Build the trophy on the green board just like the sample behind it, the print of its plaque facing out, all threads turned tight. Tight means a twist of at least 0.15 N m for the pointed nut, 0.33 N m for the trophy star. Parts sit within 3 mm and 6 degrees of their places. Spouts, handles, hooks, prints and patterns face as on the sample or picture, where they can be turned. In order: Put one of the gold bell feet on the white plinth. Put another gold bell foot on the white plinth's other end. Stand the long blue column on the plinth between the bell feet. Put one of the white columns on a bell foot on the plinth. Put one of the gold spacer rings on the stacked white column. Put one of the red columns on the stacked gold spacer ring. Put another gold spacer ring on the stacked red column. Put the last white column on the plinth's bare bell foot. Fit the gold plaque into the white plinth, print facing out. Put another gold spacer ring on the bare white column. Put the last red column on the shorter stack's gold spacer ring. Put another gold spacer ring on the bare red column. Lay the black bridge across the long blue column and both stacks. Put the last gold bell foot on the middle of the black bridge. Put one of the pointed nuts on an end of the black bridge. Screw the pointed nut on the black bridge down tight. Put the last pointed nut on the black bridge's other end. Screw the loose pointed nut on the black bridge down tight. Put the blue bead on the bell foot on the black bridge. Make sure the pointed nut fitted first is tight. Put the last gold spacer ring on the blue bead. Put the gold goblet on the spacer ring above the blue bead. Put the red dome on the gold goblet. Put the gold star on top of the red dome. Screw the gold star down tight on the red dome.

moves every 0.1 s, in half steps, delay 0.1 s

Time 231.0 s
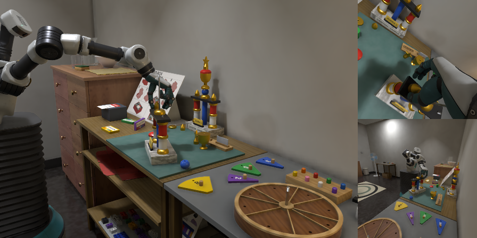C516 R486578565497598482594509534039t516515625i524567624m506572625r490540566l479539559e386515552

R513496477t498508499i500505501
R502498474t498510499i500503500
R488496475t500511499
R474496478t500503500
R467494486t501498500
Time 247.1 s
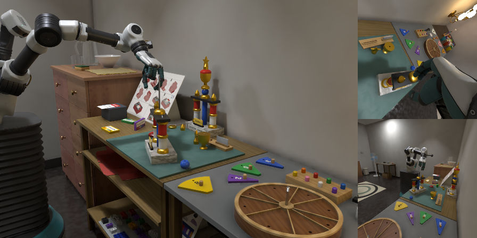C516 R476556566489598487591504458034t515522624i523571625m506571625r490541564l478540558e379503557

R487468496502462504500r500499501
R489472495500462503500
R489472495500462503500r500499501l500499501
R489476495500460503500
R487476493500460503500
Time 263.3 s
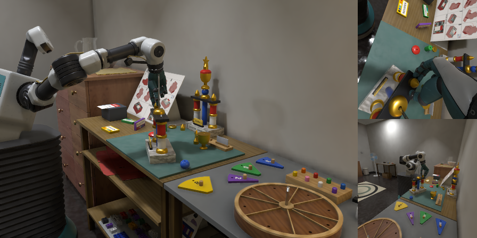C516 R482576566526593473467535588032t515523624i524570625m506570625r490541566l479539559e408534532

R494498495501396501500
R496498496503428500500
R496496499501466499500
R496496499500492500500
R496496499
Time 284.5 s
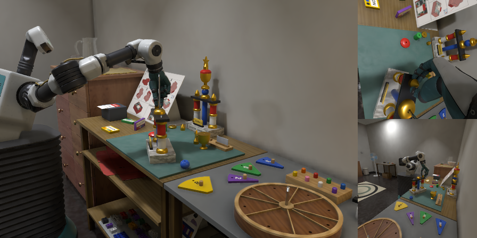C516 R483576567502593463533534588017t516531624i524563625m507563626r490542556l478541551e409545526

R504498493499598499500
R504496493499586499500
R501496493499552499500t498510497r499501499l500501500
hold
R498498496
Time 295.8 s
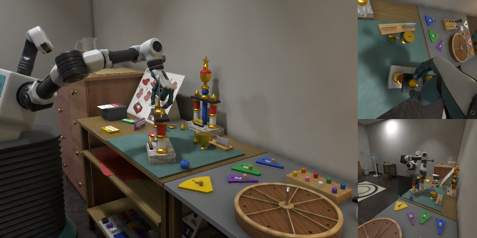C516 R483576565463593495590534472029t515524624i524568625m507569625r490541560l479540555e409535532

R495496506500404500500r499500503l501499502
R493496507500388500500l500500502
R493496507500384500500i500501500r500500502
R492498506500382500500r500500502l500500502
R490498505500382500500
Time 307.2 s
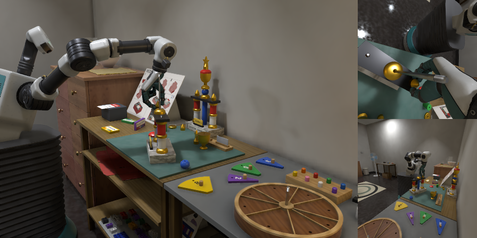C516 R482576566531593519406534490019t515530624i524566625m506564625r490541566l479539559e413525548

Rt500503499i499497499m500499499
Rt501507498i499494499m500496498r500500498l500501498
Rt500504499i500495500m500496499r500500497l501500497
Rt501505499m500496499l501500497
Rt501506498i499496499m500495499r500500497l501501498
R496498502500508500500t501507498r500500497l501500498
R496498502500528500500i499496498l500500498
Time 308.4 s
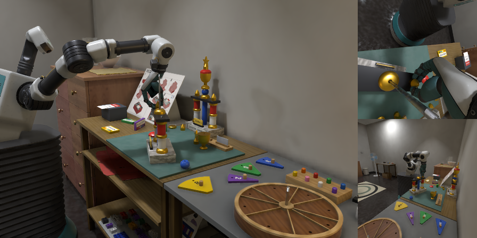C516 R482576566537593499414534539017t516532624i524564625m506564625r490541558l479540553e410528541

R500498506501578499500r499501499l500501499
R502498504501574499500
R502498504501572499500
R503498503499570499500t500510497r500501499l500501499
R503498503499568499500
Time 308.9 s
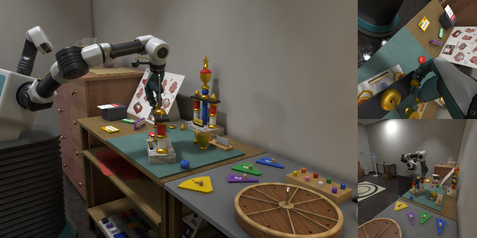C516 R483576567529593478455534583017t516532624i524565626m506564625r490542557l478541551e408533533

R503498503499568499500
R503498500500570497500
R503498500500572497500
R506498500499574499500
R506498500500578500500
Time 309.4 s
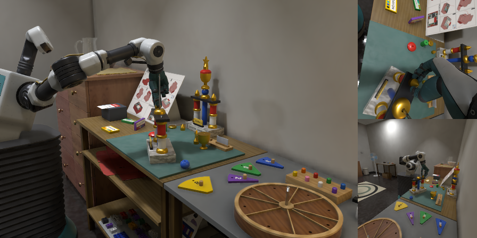C516 R483576567512593465509534594017t516532624i524564626m506564625r490543556l478542551e408541527

R506498497499586499500
R504498496499592499500
R505498494499596499500
R505498494499584499500
R503498494499552499500t498511497m500496499
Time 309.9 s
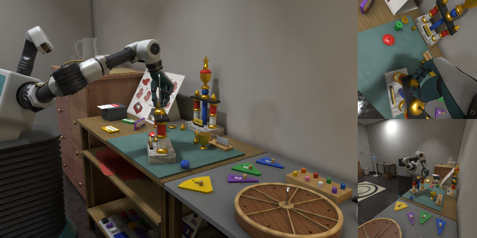C516 R483576567485593466570534563017t516531624i524564626m506563624r490543556l478542551e409545526

hold
hold
hold
R500498494497536500500
R503498491497574500500
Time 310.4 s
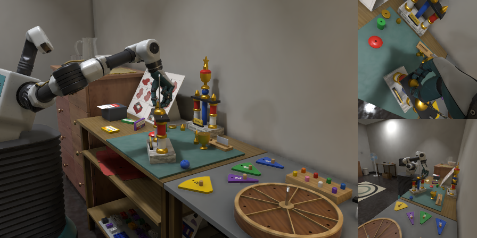C516 R483576567480593469579534551017t516531624i524564625m506562624r490543556l478542551e409544527

R501498490497598500500
R500496489497600500500
R500496489499592501500
R498496490499580501500
R497496492499552499500
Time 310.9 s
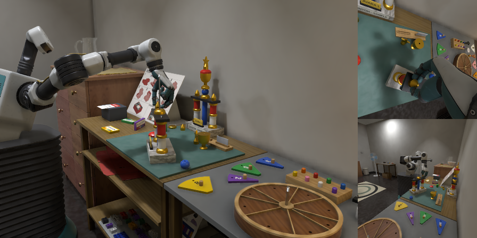C516 R483576566463593492592535482017t515531624i524563625m506562624r490543556l478542551e409535532

R497498494499524499500
hold
R497496494
Rt500513496m500498500
Rt500507498i500498499m500499500
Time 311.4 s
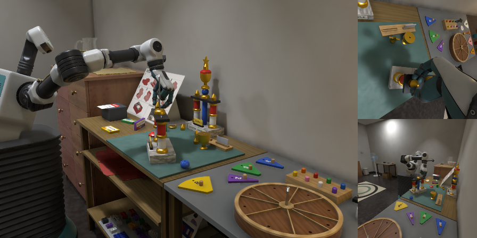C516 R484576566463593498588534466017t515530624i524563625m506562625r490543556l478542551e409534533

Rt499500500i500500501m500500499
Rt500498500i500502500m500502500
R496496496t500496500i500504500m500505500
Rt500495499i500506499m500506500r500499502l500499501
Rt500495500m500505501r500497503l501497503
Rt500497500r500498506l501498506
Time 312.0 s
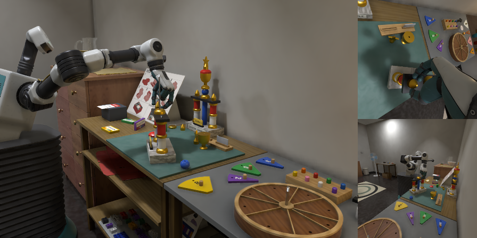C516 R484576565463593498588534466029t515524624i524569625m506568625r490541558l478541552e409534533

Rt500499500r500499504l501499503
R497496500499486501500m500501500l500500502
R497496503500460500500r500500502l500500502
R496496504500430500500
R495498506500404500500r500500502
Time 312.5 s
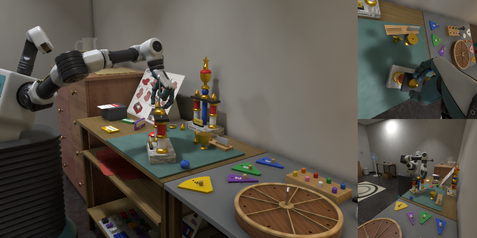C516 R484576566464593489593534488031t515523624i524570625m506570625r490540563l478540557e409536531

R493498507500390500500r500500502l500500502
R493498507500384500500r500500502
R492496506500380500500r500500502
R490496505500382500500l501500501
R490496502500382500500i499500501r500500501
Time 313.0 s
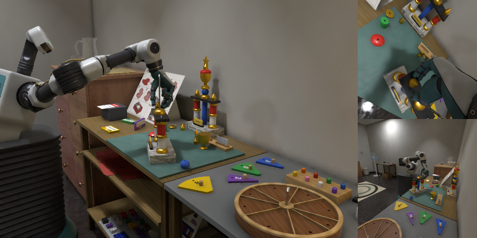C516 R483576566489593464563535570031t515523624i524570625m506570625r490540565l478540559e409544526

R489496500500386500500
R489498498500388500500
R489498498500392500500i500501500
R490498496500394500500i501501500
R490498496500396500500i501502500
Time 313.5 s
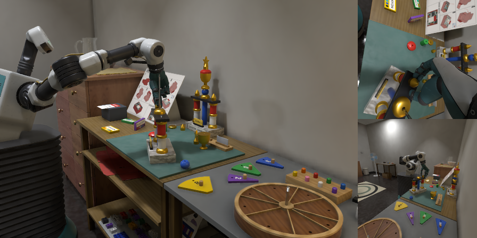C516 R483576566522593469482535592031t515523624i523569625m506570625r490540566l479540559e408536530

R491498495501396501500
R493498493501392501500
R494496495500408500500
R494496497500446500500
hold
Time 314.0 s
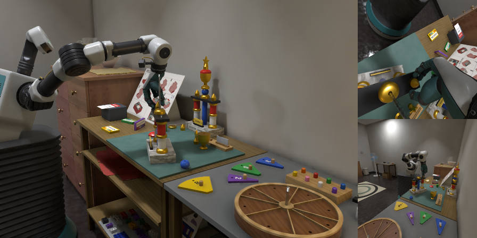C516 R483576567536593493423534555031t515523624i524570625m506570625r490540566l479540559e410528540

hold
R497498500
hold
R497498500501494499500
R496498496501462499500
R496498493500422500500
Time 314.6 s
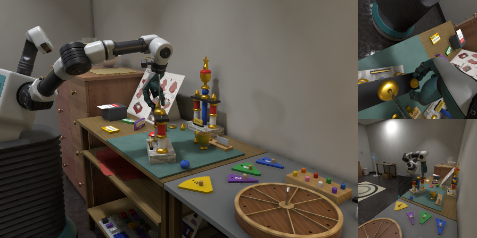C516 R483576566537593495421534551031t515523624i524570625m506570625r490540566l479540559e410528541

R496498493499402499500
R497498494500404500500
R498496496500432500500
Ri501501500
R496498499
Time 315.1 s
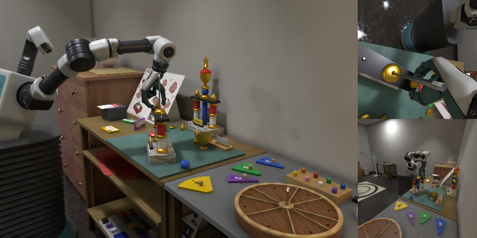C516 R482576566532593519406534491031t515523624i524570625m506570625r490540566l479540559e413525548

hold
hold
hold
Rt500505500i500496500m500495500
hold
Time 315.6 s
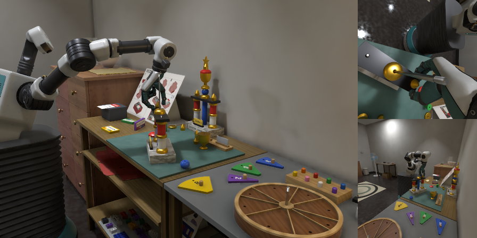C516 R482576566532593519406534490031t515524624i524570625m506570625r490540566l479540559e413525548

Ri499496500m500495500
R497496500t500504500i499496500m500495500
Rt500503500i500496500m500495500
Rt500504500i500498500m500500499
Rt500504500i500501500m500500499
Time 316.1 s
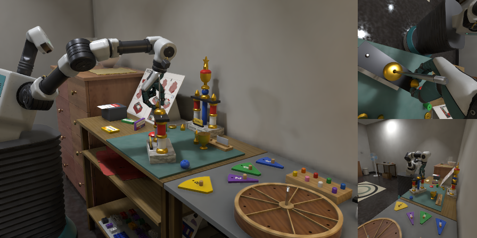C516 R482576566532593519406534490019t515530624i524565626m507565626r490540566l479540559e413525548

Rt500504499i499497499m500496498
R497496500500498500500t501508497i499493498m499492498r500500497l500500498
Rt501511496i499491498m499490497
Rt501512496r500500497l501500497
Rt501513496i499492498m500490497r500500497
R497496500500508497500r500500497l501501498
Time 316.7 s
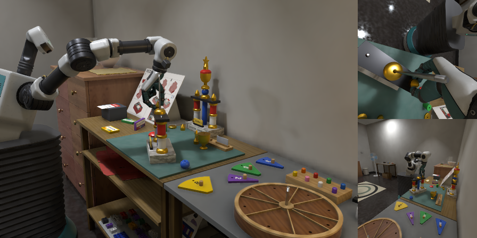C516 R482576566531593519406533489017t515532624i524563625m506564626r490540562l479540556e413525548

R496498502500528497500r500500497l500500498
R497498503501550499500r500500497l500500498
R499498504500572500500
R500498506500582500500r500501497l500501498
R500498506499584499500
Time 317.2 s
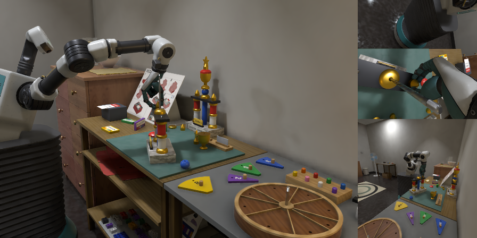C516 R482576566536593504410534529017t515531624i524563625m506563626r490540559l479540553e411527544

R500498506500580497500
R502498504500576497500r500501499l500501498
R502498504501572499500
R503498503500570497500
R501498501499568499500r499501499
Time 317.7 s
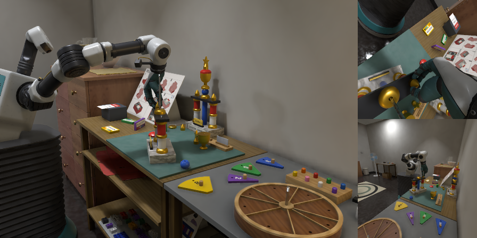C516 R482576567532593482445534576017t516531624i524563625m506563626r490542557l478542551e409531536

R503498500499566499500
R503498500499564499500
R503498500500566497500
R504498498500566497500
R504498498499568499500
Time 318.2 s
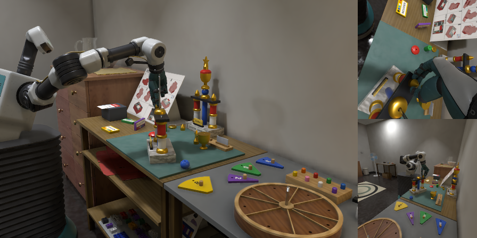C516 R483576567518593468493534594017t516532624i524563625m506563626r490542556l478542551e408538529

R504498498499570499500
R506498497499574499500
R504498496499578499500
R504498496499578499500
R503498494499566499500t498513496r500501500
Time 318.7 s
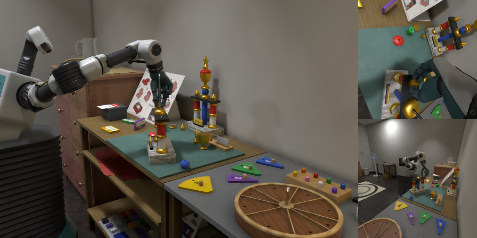C516 R483576567496593463548534581017t517531624i524563625m506563626r490542556l478542551e409544526

R501498496499540499500
hold
hold
hold
R500498494500520500500
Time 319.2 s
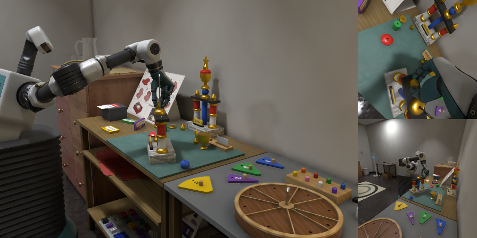C516 R483576567490593464561534571016t516531624i524563625m506563626r490543556l478542551e409545526

R500498494500540500500
R501498493499560501500
R501498493497574500500
R501498490497582500500
R501498490499584499500
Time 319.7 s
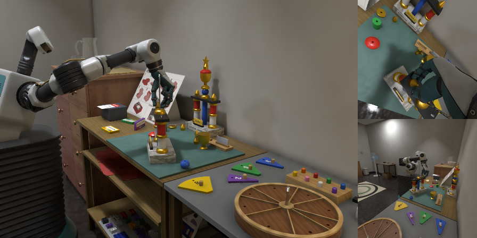C516 R484576567474593473587534534016t516531624i524563625m506563626r490543556l478542551e409542527

R500496489499584499500
R498496490497582500500
R498496490499578501500t497514496m500493497
R497496492500568500500
R496496493499542499500
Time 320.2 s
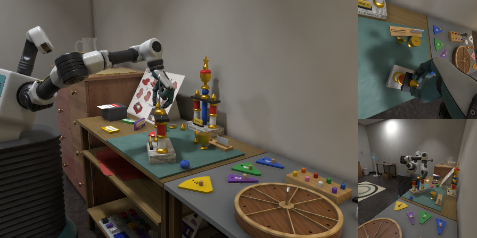C516 R484576566463593495590534474017t516530624i524562625m507562626r490543556l478542551e409535532

hold
R496496496499504501500
hold
hold
hold
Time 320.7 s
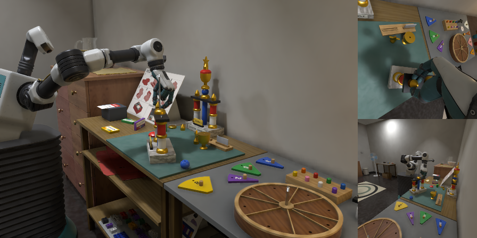C516 R484576566463593497588534467017t515530624i524562625m507562626r490543556l478542551e409534533

Rt499508498i499497499m500496498
R497496497500496500500t500499500i500499500m500499500
R496496499500474500500t500498500i500502500m500502500
R496496502500448500500t500496500i500504500m500505500
R496496504500416500500t500494500i500507500m500509500r500499502l500499501
R495496506500396500500t500496500i499507500m500506500r500500504l501497503
R493496507500384500500i500504500r500499504l501498505
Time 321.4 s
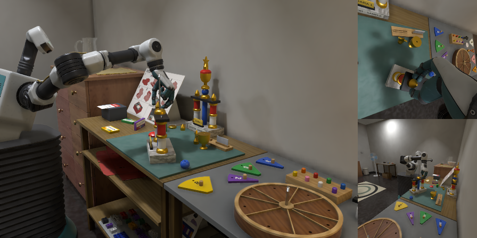C516 R484576566467593483594535504028t515525624i524568625m507569626r490542557l478541551e409539529

R492498506500382500500i500501500r500497504
R490498505500382500500r500498504l500500502
R489498503500382500500r500498504l500500502
R490498502500386500500i500501500r500500502
R489496500500388500500r500500502l500500502
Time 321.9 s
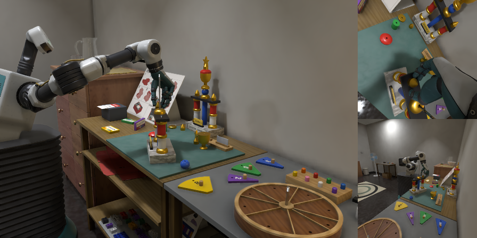C516 R483576566496593463548535581030t515524624i524569625m507570626r490540564l478539557e408542527

R490496499500390500500
R489496498500394500500r500500502l501500502
R490498496501396499500
R491498495501396499500
R493498493500394500500l500500501
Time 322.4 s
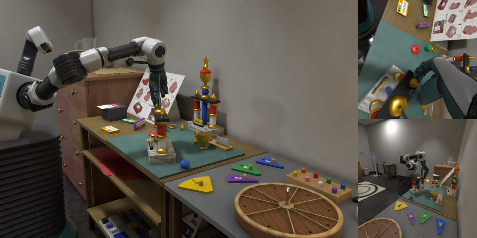C516 R483576567527593474466534588031t515524624i524570625m507570626r490540566l479539559e408533533

R493496493500396500500i500501501
R494496497500426500500
R496498499500464500500
R496498499
hold
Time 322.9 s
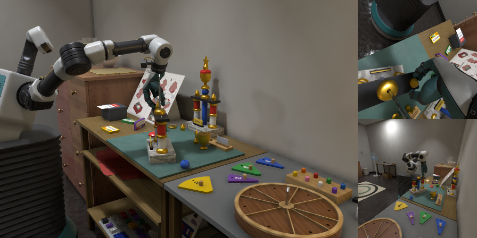C516 R483576567537593494423534553031t515524624i523569626m507570626r490540566l479539560e410528540

hold
R496498496500460500500
R496498493500418500500
R497498494500396500500
R498498496500404500500
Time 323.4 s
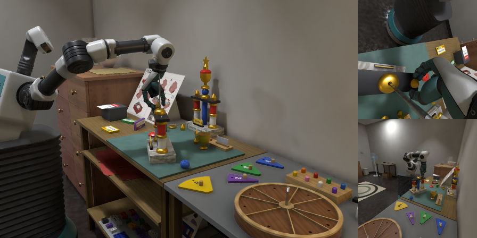C516 R483576566536593506409534525031t515524624i523569626m507570626r490540566l479539560e411527543

R498498496500436500500i501502500
hold
hold
hold
hold
Rt500505500i500496500m499494499
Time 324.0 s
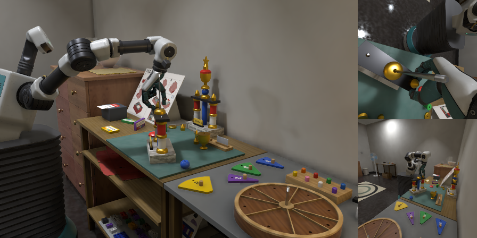C516 R483576566531593519406534490031t515524624i524570625m507570626r490540566l479539560e413525548

Ri500495500
Rt500505500i500495500m500494500
Rt500504500i500495500m501500500
Rt499504500i500499500m500501500
Rt499504500
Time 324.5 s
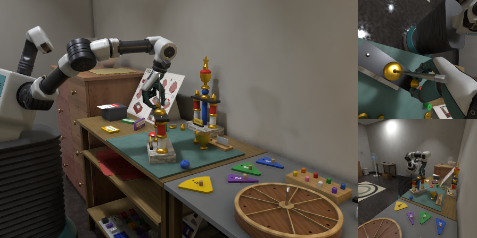C516 R483576566532593519406534490019t515531625i524565626m506566625r490540566l479539560e413525548

Rt500502500
Rt501506498i499494499m500495499r500501499l500500499
Rt502514495i498490497m500492497r500500497l501500497
Rt502520493i498487496m500489496
Rr500500497
Rr500500497l501500497
R497498500500508500500r500500497
R496498502500526500500r500500497
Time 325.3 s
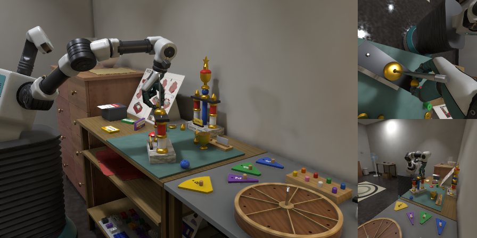C516 R483576566531593519406534491016t516533624i524563625m506565625r490540562l479539556e413525548

R494498503500548497500r500500497l500500498
R496498504500568497500
R497498506501578499500
R497498506500578500500m499489496r500501498l500501498
R500498506500576500500
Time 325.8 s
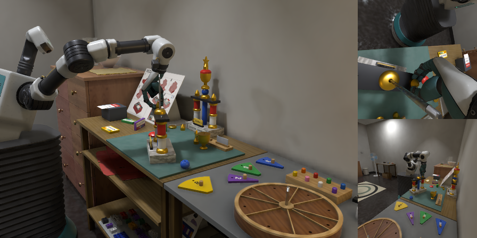C516 R483576566537593502413534535016t515533624i524563625m506565625r490540559l479539553e411527542

R500498506499572499500
R500498506500568497500m500490496r499501499l500501499
R502498504500564497500
R503498503501562499500
R503498503500562500500t502519493r500502499l500501500
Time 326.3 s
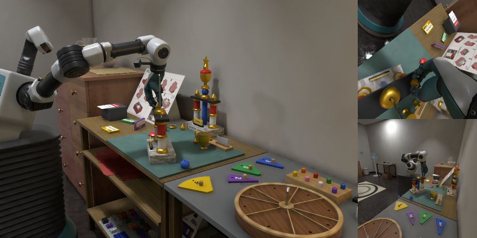C516 R483576567532593481447534577015t515533624i524563625m506564625r490541557l478541551e409532535

R501498501500558500500
R501498501499554499500
R501498501500540497500
R501498501500522497500
R500498500
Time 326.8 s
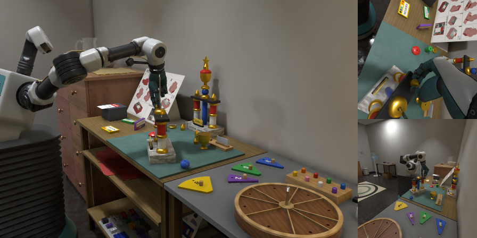C516 R483576567521593470484534593015t516533624i524563625m506564625r490543556l478542551e408537530

hold
hold
R500498500499512499500
R501498499499526499500
R501498499499542499500
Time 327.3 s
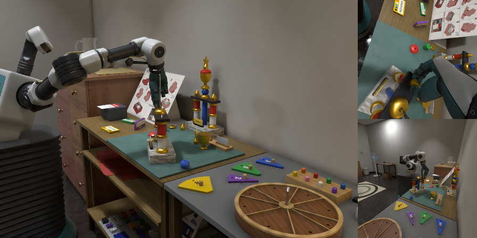C516 R483576567519593468490534593015t516533624i524563625m506564625r490543556l478542551e408538529

R503498500500554500500
R504498498499562499500
R504498498499568499500
R503498497499572499500
R504498496499576499500
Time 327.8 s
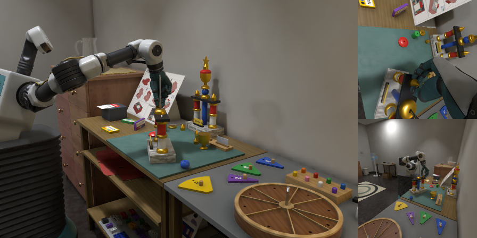C516 R483576567502593463535534587015t516533624i525563625m506563625r490543556l478542551e408544526

R504498496499574499500
R504498496499566499500
R503498494497544500500t500519493
hold
hold
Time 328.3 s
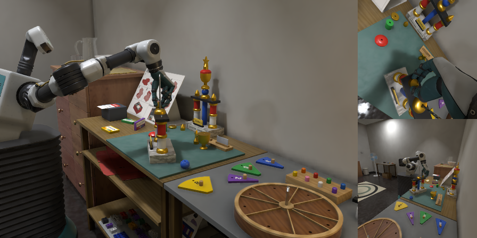C516 R484576567484593467572534560015t516532624i525563625m506563625r490543556l478542551e409544527

hold
hold
hold
hold
hold
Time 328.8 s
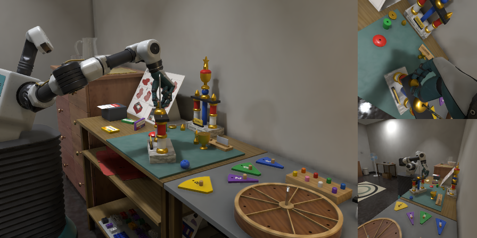C516 R484576567483593467573534559015t516532624i525563625m506563625r490543556l478542551e409544527

R498498493499520499500
R500498492499544499500
R501498490499568501500
R501498490499580501500
R500496489497588500500
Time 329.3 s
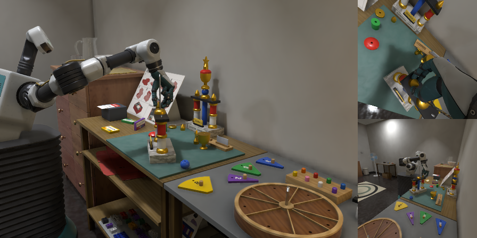C516 R484576567474593474588534534015t515533624i525563625m506563625r490543556l478542551e409541528

R500496489497590500500
R498496487497586500500
R498496487497576500500
R497496489497548500500
hold
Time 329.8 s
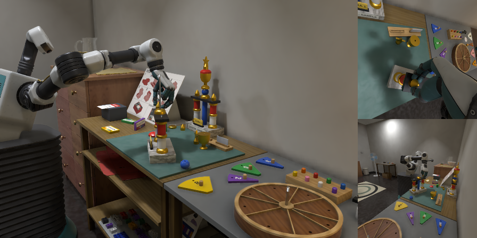C516 R484576567464593496589534471015t514532624i525562625m506563625r490543556l478542551e409534533

Rt503520493m500492497
hold
hold
Rt504521493
hold
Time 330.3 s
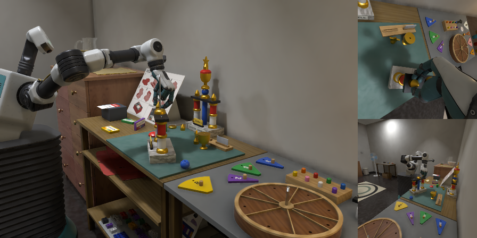C516 R484576567464593498588534467015t513532624i525562625m506563625r490543556l478542551e409534533

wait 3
Rt505521493i497490497
hold
Rt505519493i497491497m500493497
Rt502509498i499496499m500497499
Rt499499500i500500499m500501500
R497494494499484501500t499497500i500502500m500503500
